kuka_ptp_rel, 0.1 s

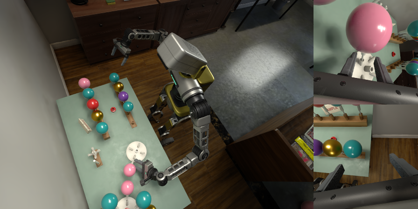R joints -37 57 47 126 78 -76 -11, 350 -406 259, 51 20 -84, 38 -93 1, 110. L joints -6 42 8 86 95 -64 -23, 435 343 105, 51 -65 -57, -22 -73 65, 42. Torso joints 480. Base. Camera 508 417 1207, -29 -36 -89, -92 35 16

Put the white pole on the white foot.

R: PTP_REL {A1 0.02, A2 0.04, A3 -0.04, A4 0.00, A5 -0.02, A6 0.01, A7 0.05}
L: PTP_REL {A1 -2.99, A2 0.87, A3 1.08, A4 5.66, A5 -1.62, A6 0.86, A7 1.67}
